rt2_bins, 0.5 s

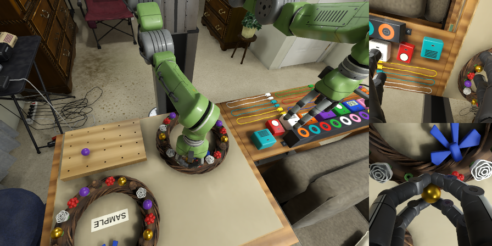R 626 -141 89, 0 0 -100, 44 90 0, 0, tips 18 -5 147, 18 7 147, -18 6 147, -18 -7 147. L 644 228 257, 0 0 -100, 19 -98 0, 126, tips 18 74 147, 18 -74 147, -18 -74 147, -18 74 147. Base. Camera 833 -258 627, -54 22 -81, 30 95 6

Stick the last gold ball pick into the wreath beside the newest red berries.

0 128 128 128 128 128 128 222 128 118 129 128 138 129 128 139 128 128 119 129 128 128 128 128 128 128 0 128 128 128 128 128 128 128 128 128 128 128 128 128 128 128
